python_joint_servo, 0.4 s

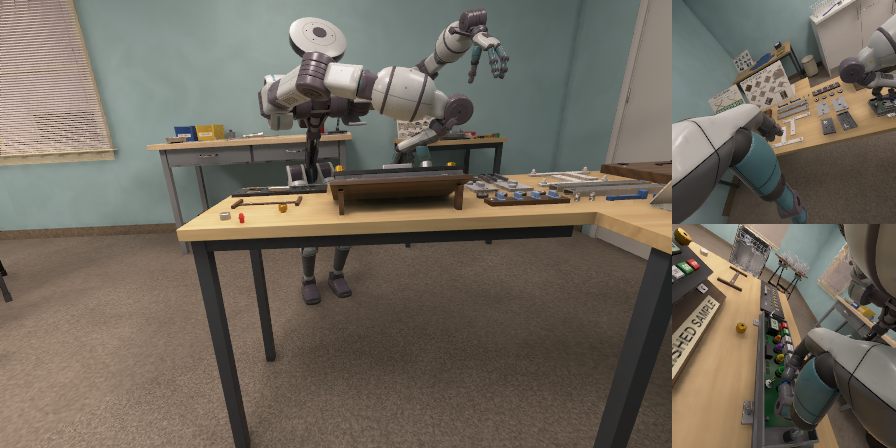R joints 133 -7 -113 62 -60 115 17, 707 128 787, -8 -8 -99, -66 -74 11, 0, tips 24 43 133, 27 69 136, 9 55 79. L joints 86 114 -28 115 107 -68 13, 520 573 1119, 0 0 -100, -100 0 0, 119, tips 22 14 152, 30 -130 154, 6 -130 154. Torso joints 268. Base. Camera 1592 -393 969, -91 27 -31, 30 95 -5
right.servo_j([2.326, -0.119, -1.973, 1.073, -1.043, 1.999, 0.291])
right.gripper.move(0.000)
right.move_thumb(0.024, 0.043, 0.133)
right.move_index(0.027, 0.069, 0.136)
right.move_middle(0.009, 0.055, 0.079)
left.servo_j([1.506, 1.997, -0.489, 2.006, 1.871, -1.187, 0.228])
left.gripper.move(0.119)
left.move_thumb(0.022, 0.014, 0.152)
left.move_index(0.030, -0.130, 0.154)
left.move_middle(0.006, -0.130, 0.154)
torso.move(0.268)
base.move(0.000, 0.000, 0.000)

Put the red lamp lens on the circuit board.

right.servo_j([2.326, -0.120, -1.973, 1.072, -1.044, 1.999, 0.290])
right.gripper.move(0.007)
right.move_thumb(0.024, 0.039, 0.133)
right.move_index(0.026, 0.077, 0.135)
right.move_middle(0.009, 0.055, 0.086)
